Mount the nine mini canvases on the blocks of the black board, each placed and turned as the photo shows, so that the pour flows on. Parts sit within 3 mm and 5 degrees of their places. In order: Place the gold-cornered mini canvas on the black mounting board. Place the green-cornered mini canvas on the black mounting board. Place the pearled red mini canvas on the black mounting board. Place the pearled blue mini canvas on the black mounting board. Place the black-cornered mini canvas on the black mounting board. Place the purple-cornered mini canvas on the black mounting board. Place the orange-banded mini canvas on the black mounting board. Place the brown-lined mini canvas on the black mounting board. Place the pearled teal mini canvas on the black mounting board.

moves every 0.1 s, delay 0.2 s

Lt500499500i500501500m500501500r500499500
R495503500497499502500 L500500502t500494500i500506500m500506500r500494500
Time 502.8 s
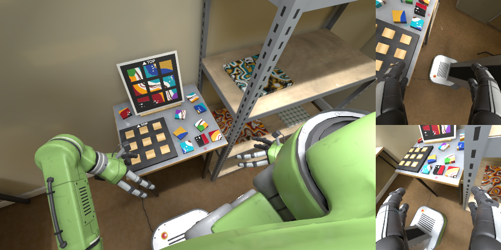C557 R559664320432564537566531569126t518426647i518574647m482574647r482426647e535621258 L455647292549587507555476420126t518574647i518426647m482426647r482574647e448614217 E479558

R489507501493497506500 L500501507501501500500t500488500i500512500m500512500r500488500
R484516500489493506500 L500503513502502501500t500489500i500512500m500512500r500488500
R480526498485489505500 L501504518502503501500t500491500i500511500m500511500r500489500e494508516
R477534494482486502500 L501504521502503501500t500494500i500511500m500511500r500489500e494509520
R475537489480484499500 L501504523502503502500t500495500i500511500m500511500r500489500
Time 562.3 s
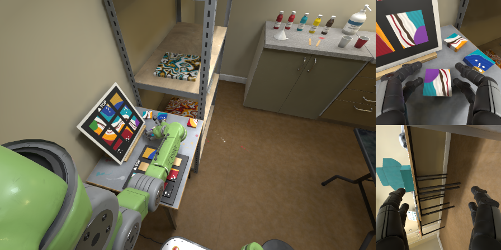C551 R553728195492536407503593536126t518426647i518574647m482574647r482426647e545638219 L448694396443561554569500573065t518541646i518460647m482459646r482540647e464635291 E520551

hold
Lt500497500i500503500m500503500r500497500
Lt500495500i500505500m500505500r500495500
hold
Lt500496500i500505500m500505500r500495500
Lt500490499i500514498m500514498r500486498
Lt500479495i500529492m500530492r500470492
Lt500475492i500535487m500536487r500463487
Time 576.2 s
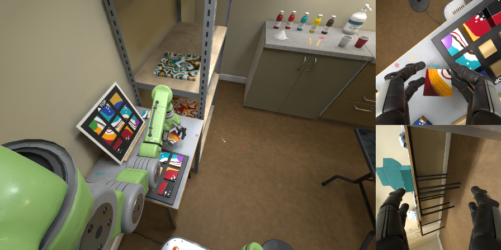C551 R553728195492536407503593536126t518426647i518574647m482574647r482426647e545637219 L479677367512598482415501448052t518534647i518466647m482465647r482534646e461631304 E520551

L486499470494542501500
L485499469492544501500m500505500
L485500470491543503500
L486501471491542505500
L488501472490540506500m500505499
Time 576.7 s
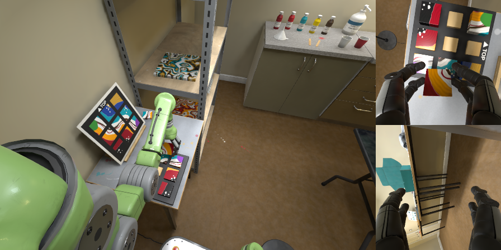C550 R553728195492536407503593536126t518426647i518574647m482574647r482426647e545638219 L471678351493596471403500524052t518534647i518466647m482465647r482534646e461624294 E520551

L488501472490539508500
L488502472491538511500m500506499
L489503473493536512500
L489503473494534513500
L488504473496533513500m500506499
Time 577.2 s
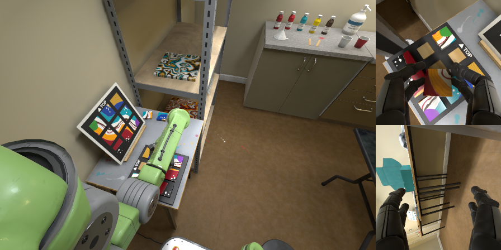C551 R553728195492536407503593536126t518426647i518574647m482574647r482426647e545638219 L463679336457587474447499585052t518534647i518466647m482466647r482534646e462622280 E520551

L489506474497532514500
L489506476499530514500r500495500
L490506480500525512500
L492507485501520509500
L495508490501514506500r500494499
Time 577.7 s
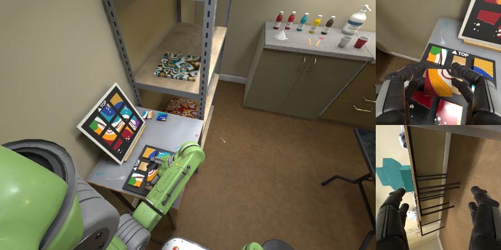C550 R553728195492536407503593536126t518426647i518574647m482574647r482426647e545638219 L456681323429571505507499600052t518534647i518466647m482466647r482534647e454636258 E520551

L497506494501508503500
L498503497
Lm500506499r500494499
hold
hold
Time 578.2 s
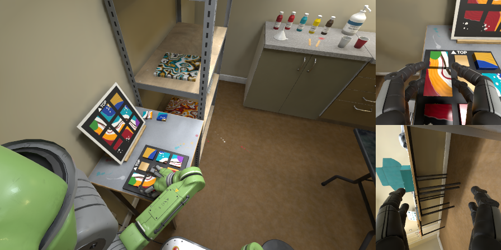C550 R553728195492536407503593536126t518426647i518574647m482574647r482426647e545638219 L453684318426563524530499595052t518534647i518466647m482466647r482534647e446639249 E520551

L499506501
L498512501500499501500
L499512501r500493499
L500510500500500500500
L500507500
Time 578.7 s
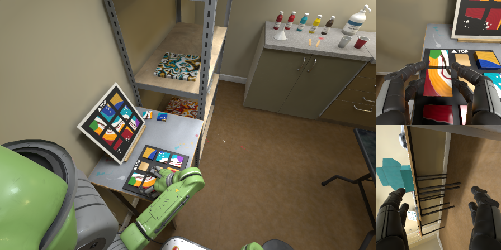C550 R553728195492536407503593536126t518426647i518574647m482574647r482426647e545638219 L453686319426563523529500596052t518534647i518466647m482466647r482534647e446640250 E520551

L500505499
hold
hold
hold
Lt500502500i500498500m500503499r500495499
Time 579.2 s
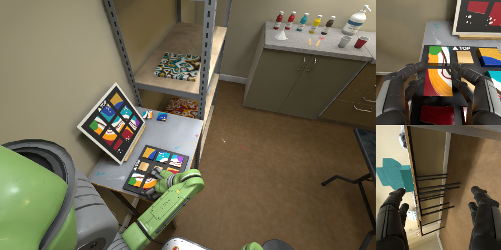C550 R553728195492536407503593536126t518426647i518574647m482574647r482426647e545638219 L453690319425563523529500596052t518534647i518466647m482466647r482534647e447640250 E520551

Lt500507500i500493500m500498499r500500499
Lm500497499r500502499
Li500495500m500496499r500503499
Lm500496500r500503500
Lr500504501
Lm500498501
L499497500
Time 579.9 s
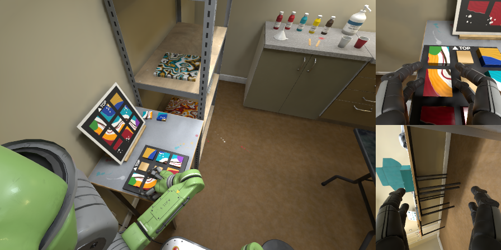C550 R553728195492536407503593536126t518426647i518574647m482574647r482426647e545638219 L453690319426563523529500596065t518541647i518460647m482462646r482537646e447640250 E520551

L499494500r500502500
L500486501499500499500
L501477502499499498500
L503467508498494492500
L505462515497490486500
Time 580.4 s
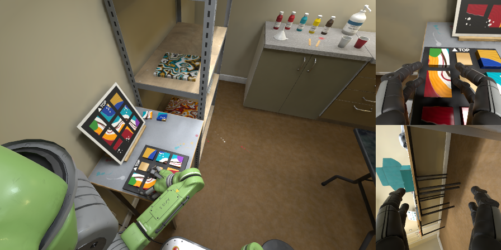C550 R553728195492536407503593536126t518426647i518574647m482574647r482426647e545638219 L453687319426563522529500596065t518541647i518460647m482460646r482540647e446640249 E520551

L508464522497486482500
L509470526497484479500
L509474529498482477500
L510477531500480477500
L512479535503477478500
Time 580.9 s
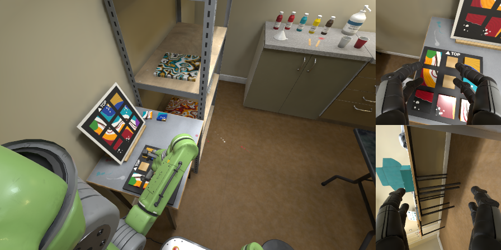C550 R553728195492536407503593536126t518426647i518574647m482574647r482426647e545638220 L457669328444582505509500600065t518541647i518460647m482460646r482541647e455632259 E520551

L515480539505474479500
L517482544506471483500
L519485548506469487500
L521488550505467491500
L522491551504466495500
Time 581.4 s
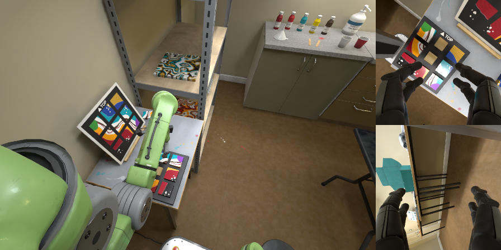C550 R553728195492536407503593536126t518426647i518574647m482574647r482426647e545638219 L465659348481598492463500593065t518541647i518460647m482460646r482541647e460615280 E520551

Re500501500 L522494552503465499500e511466548
L522496552502465500500e512467549
L523499551503466500500e512478548
L523502550505466499500e512486544
Re501498503 L520504544507470499500e510494533
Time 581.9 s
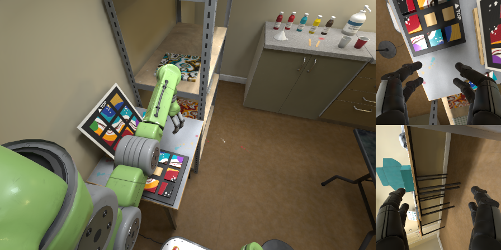C551 R553729195492536407503593536126t518426647i518574647m482574647r482426647e545639219 L477655376495599489414501551065t518541647i518460647m482460646r482541647e464600307 E520551

L516506535508475499500e508499522
L512509523507483500500
L507510513506491500500
L504506505504496500500
L502503500
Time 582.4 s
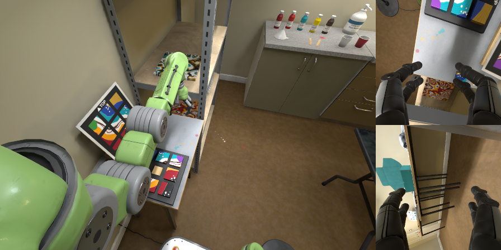C551 R553727194492536407503593536126t518426647i518574647m482574647r482426647e545637218 L486656397500600496400500502065t518541647i518460647m482460646r482541647e469593324 E520551

hold
hold
hold
B499506496
B497516490
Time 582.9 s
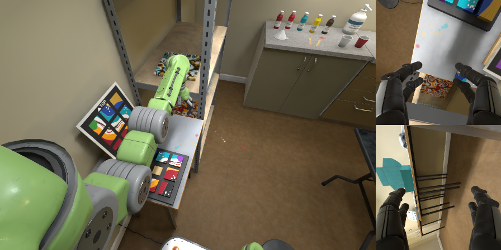C551 R553727195492536407503593536126t518426647i518574647m482574647r482426647e545637219 L487658399500600500400500498065t518541647i518460647m482460646r482541647e470595324 E520551

B494527483
B492537476
B491546471
B490552467
B489556464
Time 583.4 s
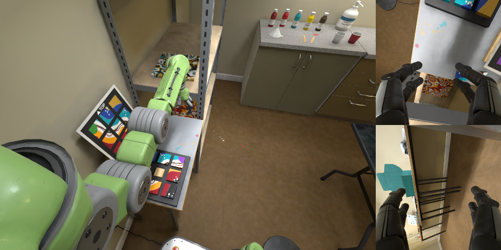C551 R551728195492536407502593536126t518426647i518574647m482574647r482426647e543637219 L486658399499600500400499498065t518541647i518460647m482460646r482541647e467595324 E520551

B489558462
B489559462
B489556463
B490552466
B491545471
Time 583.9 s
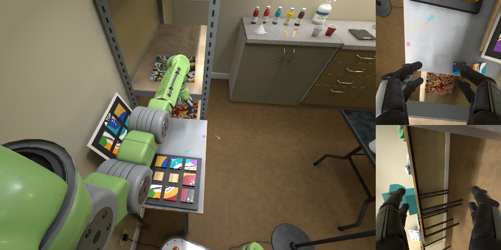C551 R553727195492536407503593536126t518426647i518574647m482574647r482426647e545637219 L487658399500600500400500498065t518541647i518460647m482460646r482541647e470595324 E520551

B492537476
B494527482
B497517489
hold
hold
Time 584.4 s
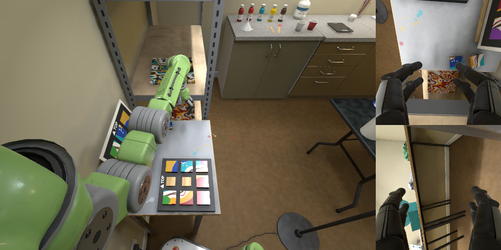C551 R554727194492536407503593536126t518426647i518574647m482574647r482426647e547637219 L488659399500600500400500498065t518541647i518460647m482460646r482541647e472595324 E520551

hold
hold
hold
hold
hold
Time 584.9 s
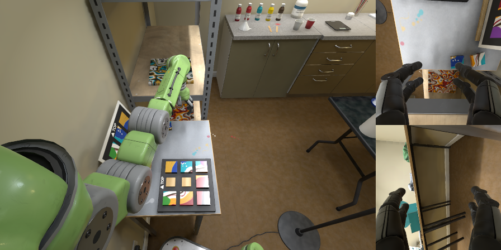C551 R552727195492536407502593536126t518426647i518574647m482574647r482426647e544637219 L487658399500600500400500498065t518541647i518460647m482460646r482541647e468595324 E520551

hold
hold
hold
R500501499
R500505499e500506501 L499504498e500505501
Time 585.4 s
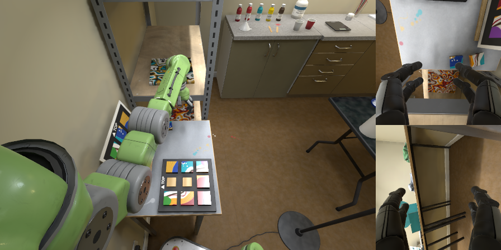C551 R553727195492536407503593536126t518426647i518574647m482574647r482426647e545637218 L487658399500600500400500498065t518541647i518460647m482460646r482541647e470595324 E520551

R500513499e500514500 L499513499e500514501
R499521499e500521501 L499521499e500520501
R499525499e501524503 L500524499e500522501
R500526499e501525503 L500526499e500524501
R501524500e501524502 L500524499e500523501
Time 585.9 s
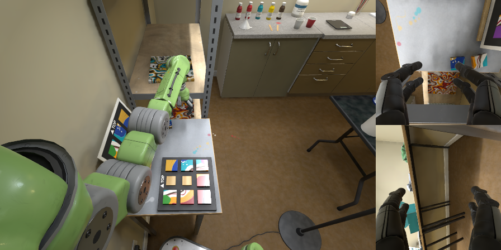C551 R553728195492536407503593536126t518426647i518574647m482574647r482426647e545637219 L487659399500600500400500498065t518541647i518460647m482460646r482541647e470595324 E520551

R500520500e500521499 L500519499e500521501
R500514499e499517496 L500513498e500518500
R500506499 Le500509500
hold
hold
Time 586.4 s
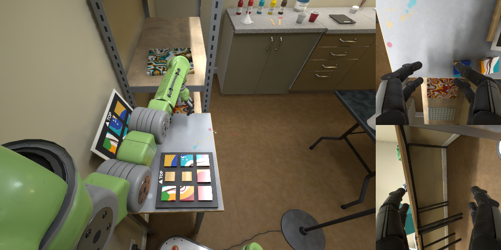C551 R553728194492536407503593536126t518426647i518574647m482574647r482426647e545638219 L487659399500600500400500498065t518541647i518460647m482460646r482541647e469595324 E520551

hold
hold
L508504501
L512507502
L496509503
